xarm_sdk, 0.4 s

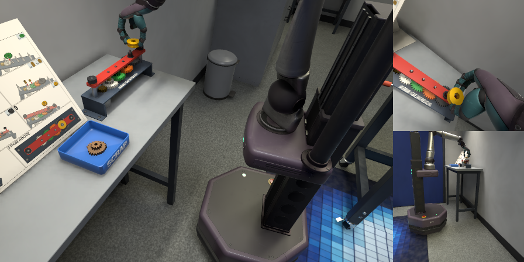R 593 -6 976, 0 -1 -100, 99 -12 0, 33, tips 15 22 124, 24 70 125, 6 69 125, -10 43 56, -22 42 51. Base. Camera 230 742 1357, 11 -73 -68, -96 -25 10
arm.set_servo_cartesian([593.3, -6.1, 976.0, -180.0, 0.6, 83.1])
arm.set_gripper_position(290)
arm.move_thumb(15.0, 21.8, 124.4)
arm.move_index(24.1, 70.2, 125.1)
arm.move_middle(5.8, 68.9, 125.1)
arm.move_ring(-10.5, 42.7, 55.6)
arm.move_little(-21.9, 42.1, 51.0)
base.move(0.0, 0.0, 0.0)

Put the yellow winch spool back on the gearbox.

arm.set_servo_cartesian([604.8, -0.6, 966.1, -180.2, 0.4, 84.3])
arm.set_gripper_position(158)
arm.move_thumb(16.0, 34.9, 122.1)
arm.move_index(23.4, 63.7, 124.3)
arm.move_middle(5.8, 63.3, 123.3)
arm.move_ring(-10.7, 43.0, 55.2)
arm.move_little(-21.4, 41.9, 51.4)
base.move(-0.1, 0.0, 0.0)
